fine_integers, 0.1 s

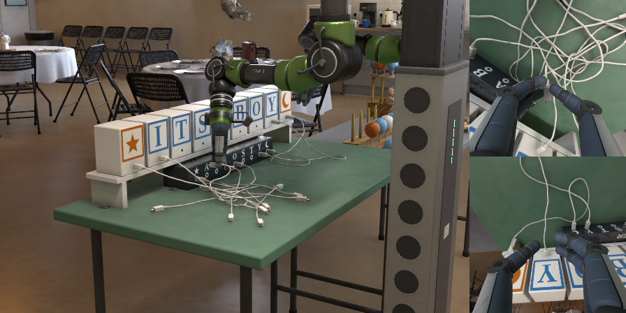R 381 -299 992, 26 1 -97, 0 100 0, 22, tips 0 -20 146, 12 19 146, -12 19 147. L 375 227 897, 11 -8 -99, -52 84 -13, 5, tips 0 11 145, 12 -10 147, -12 -13 147. Base. Camera -579 1659 1328, 52 -82 -24, -85 -53 -1
38073,-29877,99222,-15,28821,73,2183,0,-2012,14551,1152,1859,14631,-1152,1903,14658,37548,22684,89735,-8404,29336,-1658,513,0,1100,14493,1151,-985,14713,-1152,-1261,14688,0,0,0

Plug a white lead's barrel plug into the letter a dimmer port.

38091,-29858,99216,-17,28818,82,2148,0,-2037,14578,1152,1900,14635,-1151,1904,14661,39149,17358,87254,-2747,30573,-2005,0,0,-400,13832,1152,407,14128,-1152,93,14190,1,1,0
